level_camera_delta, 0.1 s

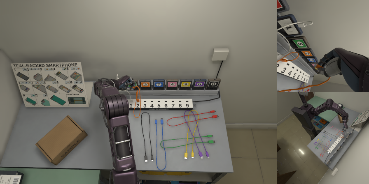R -114 1007 646, 66 75 -9, 29 -14 95, 2, tips 12 32 104, 20 46 105, 6 47 105, -9 36 47, -18 35 43. Base. Camera 1240, -7 85 52, 100 8 0

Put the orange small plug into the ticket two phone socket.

R538484517491492473498t502519492i498491497m499492496r500500500l501499501 B500500500
